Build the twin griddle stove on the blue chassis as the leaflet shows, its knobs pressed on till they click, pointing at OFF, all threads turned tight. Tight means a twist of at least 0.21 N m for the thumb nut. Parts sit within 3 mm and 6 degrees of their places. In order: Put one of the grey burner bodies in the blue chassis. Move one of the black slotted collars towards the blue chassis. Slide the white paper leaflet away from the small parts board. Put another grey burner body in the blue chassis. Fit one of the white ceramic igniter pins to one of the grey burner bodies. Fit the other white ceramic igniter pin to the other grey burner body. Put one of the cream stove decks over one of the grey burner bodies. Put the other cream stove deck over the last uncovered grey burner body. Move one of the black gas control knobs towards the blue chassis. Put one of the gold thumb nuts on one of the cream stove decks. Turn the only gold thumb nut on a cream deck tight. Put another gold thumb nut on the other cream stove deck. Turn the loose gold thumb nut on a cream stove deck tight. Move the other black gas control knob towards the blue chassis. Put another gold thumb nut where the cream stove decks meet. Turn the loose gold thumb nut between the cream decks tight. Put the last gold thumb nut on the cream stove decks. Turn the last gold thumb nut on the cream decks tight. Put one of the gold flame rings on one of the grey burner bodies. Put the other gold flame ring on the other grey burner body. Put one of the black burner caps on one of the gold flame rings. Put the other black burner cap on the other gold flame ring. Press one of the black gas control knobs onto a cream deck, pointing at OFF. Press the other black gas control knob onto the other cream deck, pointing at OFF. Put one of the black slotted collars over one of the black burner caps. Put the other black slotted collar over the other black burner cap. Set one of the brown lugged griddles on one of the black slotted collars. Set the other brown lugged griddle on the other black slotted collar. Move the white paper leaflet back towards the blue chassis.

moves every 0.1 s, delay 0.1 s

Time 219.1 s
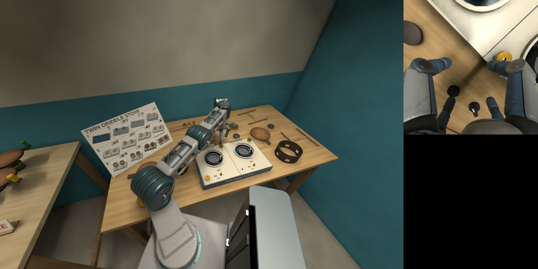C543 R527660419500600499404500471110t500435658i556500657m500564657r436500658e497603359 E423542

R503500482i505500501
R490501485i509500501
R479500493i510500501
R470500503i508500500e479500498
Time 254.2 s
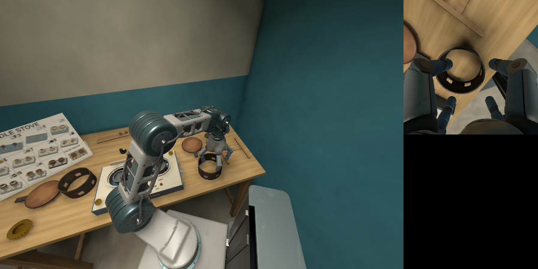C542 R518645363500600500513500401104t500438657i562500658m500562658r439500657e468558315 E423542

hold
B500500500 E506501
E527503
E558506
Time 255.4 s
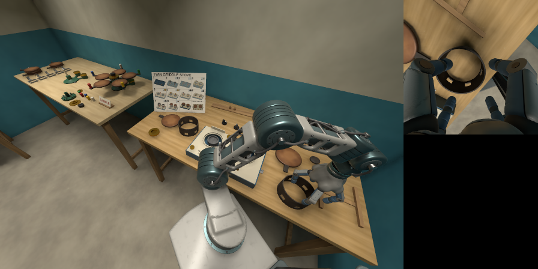C547 R618643299500600500431500428104t500438657i562500658m500562658r439500657e550556308 E474547

hold
hold
hold
hold
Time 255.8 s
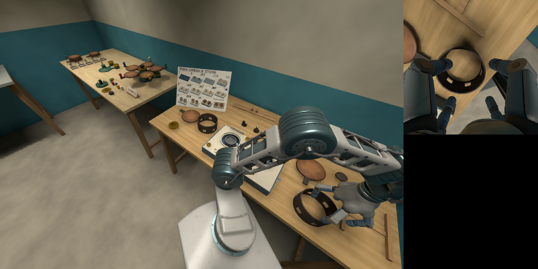C548 R626643285500600500423500437104t500438657i562500658m500562658r439500657e559555302 E481548

hold
R495500517500498500500
R489500535500496500500
R483500552500493500500
R479501559500491500500
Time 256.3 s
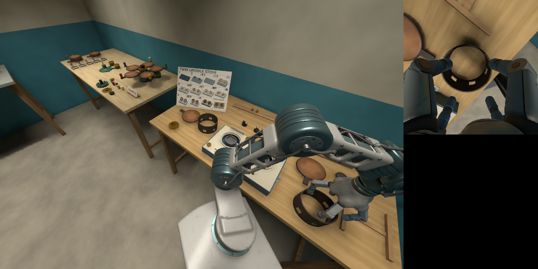C548 R623643292500600500424500435104t500438657i562500658m500562658r439500657e556555304 E481548

R474502562500490500500
R469502562500489500500
R464502560500487500500
R461502557501486501500
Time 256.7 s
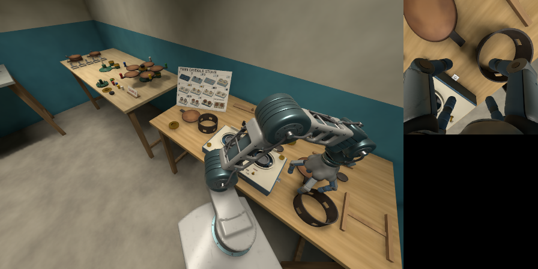C548 R611644320501600499436500423105t500438657i562500658m500562658r439500657e543552313 E481548

R457502554501484501500
R453501551501483500500
R449501547500481500500
R446502543500480500500
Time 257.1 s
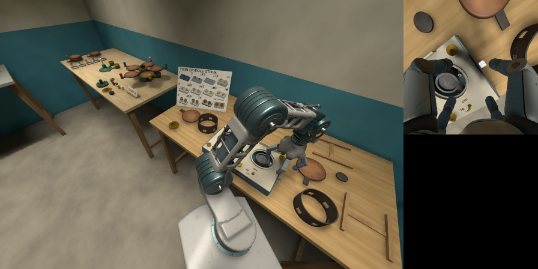C548 R592645342501600500456500410105t500438657i562500658m500562658r439500657e530550316 E481548

R445502540501478501500
R443502538501477501500
R442502536501476501500
R441502536500475500500
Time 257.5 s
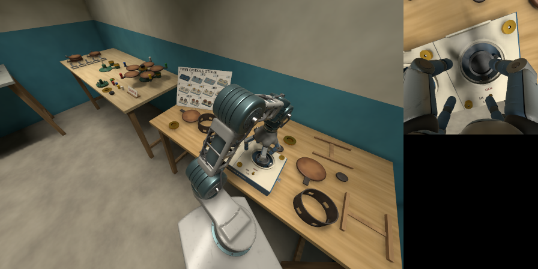C548 R569646359500600500487500401105t500438657i562500658m500562658r439500657e518549316 E481548

R441501536500474500500e476504502
R441502535501474500500
R440502534501474501500
R441502535501474501500
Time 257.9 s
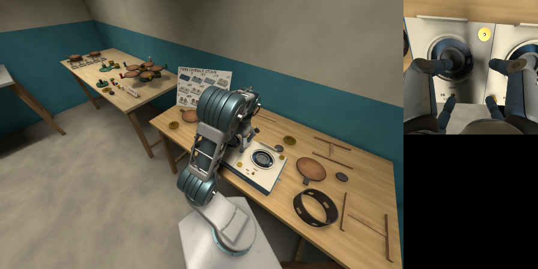C548 R544646374501600501524501403105t500438657i562500658m500562658r439500657e509550318 E481548

R441502536500474500500
R441502535501475500500
R441502535501476501500
R441502535501478501500
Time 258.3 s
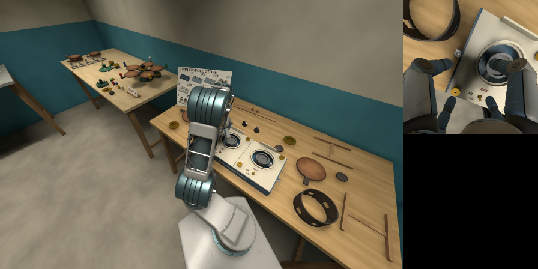C548 R521647387500600501554500416105t500438657i562500658m500562658r439500657e504552323 E481548

R441502535501479500500
R440502535501480500500
R441502535501482500500
R442502536501484501500
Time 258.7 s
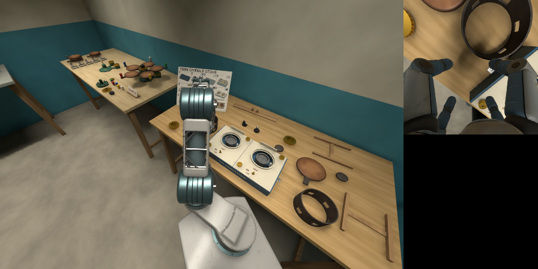C548 R496648401500600501578500437105t500438657i562500658m500562658r439500657e496558333 E481548

R442502536501486501500
R442503536501488501500
R442508535501489500500
R444514534501490500500
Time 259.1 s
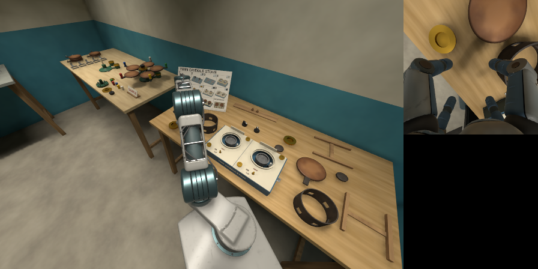C548 R468649418500600501590501457105t500438657i562500658m500562658r439500657e484573350 E481548

R452524530501491501500
R465531524501493501500
R481532514501495501500
R492527507
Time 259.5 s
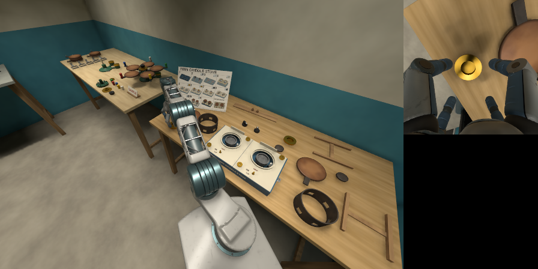C548 R449659428500600501595500469105t500438657i562500658m500562658r439500657e478594361 E481548

R499516504501499501500
hold
hold
hold
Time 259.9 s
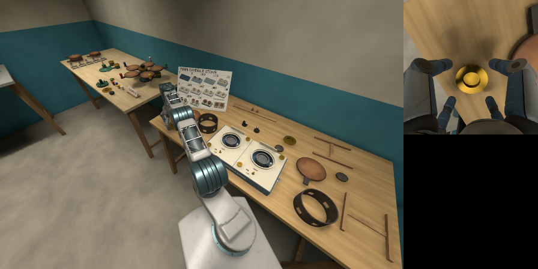C548 R448665429499600502596501471105t500438657i562500658m500562658r439500657e479597362 E481548

hold
R501507500t500512500i488500500m500489500r512500500
R502513500499501500500
R501513500t500512500i488500500m500488500r512500500
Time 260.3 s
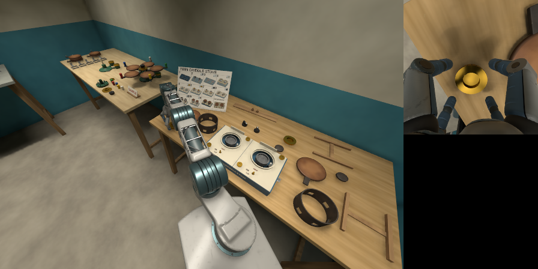C548 R449667429499600502595501470094t500444657i557500658m500557658r443500657e479598363 E481548

R501508501t500512500i488500500m500488500r512500500
Rt500507500i493500500m500492500r507500500
Rt500504499i492500498m500493498r507500499
R500500500t500507498i487500496m500487496r513500497
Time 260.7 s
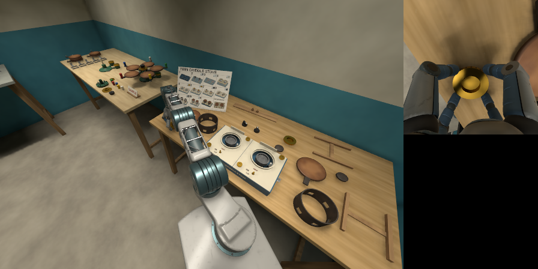C548 R449670429499600501595501470070t500456657i544500657m500545657r456500657e479599363 E481548

Rt500513496i479500494m500479494r521500494
Rt500513496i480500494m500480494
Rr520500494
Rt500512497
R501492499
R503480499
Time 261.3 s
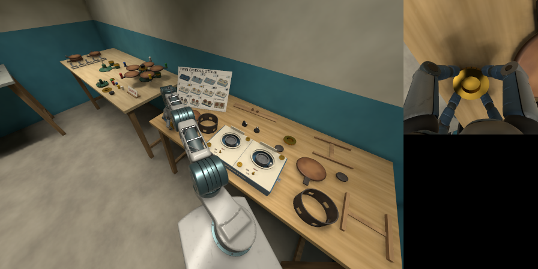C548 R449670429499600501595501470067t500458656i543500657m500544657r457500657e479599363 E481548

R511467495500498500500
R524459490500496500500e507458484
R538460482500495500500
R550469476500494500500
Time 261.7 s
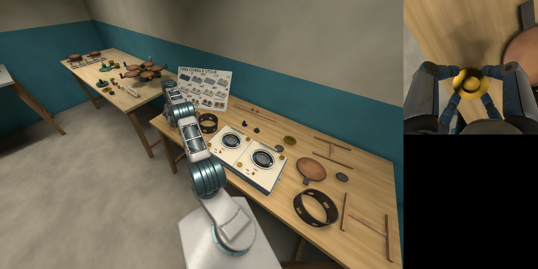C548 R456656426499600501596502473067t500458656i543500657m500544657r457500657e482582356 E481548

R558480473499492499500
R562488472499490499500
R562493471499489499500
R562494471499488500500
